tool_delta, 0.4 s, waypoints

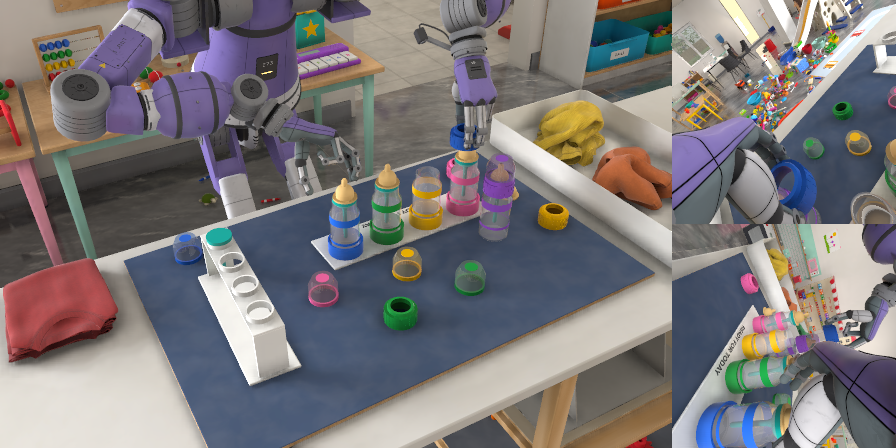R -37 689 1097, 28 80 -54, 94 -12 32, 75, tips 15 2 124, 24 91 125, 6 92 126, -10 40 66. L 220 611 1124, 1 100 0, -16 0 99, 51, tips 15 -13 125, 24 -80 125, 6 -79 126, -10 -43 56. Base. Camera 841, -2 58 81, 100 4 0

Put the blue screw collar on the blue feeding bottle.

R531490531484460475501t500500500i500500500m500500500r500500500 L616486500500501476485t501486499i500508499m500507499r500500500 B500500500
